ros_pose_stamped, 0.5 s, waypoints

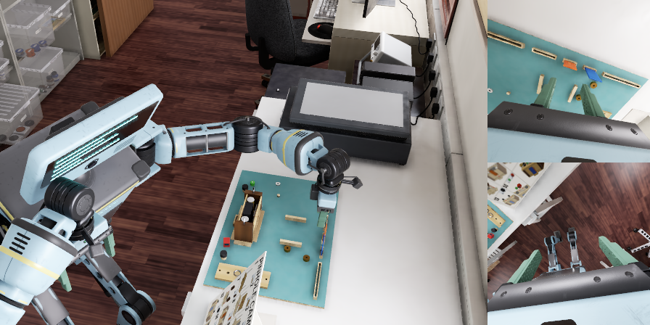R 340 -133 333, 0 0 -100, 0 -100 0, 110. L 562 513 114, -4 -3 -100, 53 -85 0, 47. Base. Camera 1047 -508 1257, -46 61 -65, 79 62 1
right_pose: {position: {x: 0.3399, y: -0.1331, z: 0.3333}, orientation: {x: 1.000, y: 0.000, z: 0.000, w: 0.000}}
right_gripper: {position: 0.1100}
left_pose: {position: {x: 0.5623, y: 0.5125, z: 0.1142}, orientation: {x: 0.962, y: 0.273, z: -0.025, w: 0.007}}
left_gripper: {position: 0.0475}
base: {forward: 0.0000, left: 0.0000, turn_left: 0.000}

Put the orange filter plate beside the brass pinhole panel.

right_pose: {position: {x: 0.3391, y: -0.1332, z: 0.3329}, orientation: {x: 1.000, y: 0.000, z: 0.001, w: 0.000}}
left_pose: {position: {x: 0.5760, y: 0.5237, z: 0.1014}, orientation: {x: 0.976, y: 0.216, z: -0.025, w: 0.006}}
base: {forward: 0.0003, left: -0.0005, turn_left: -0.001}
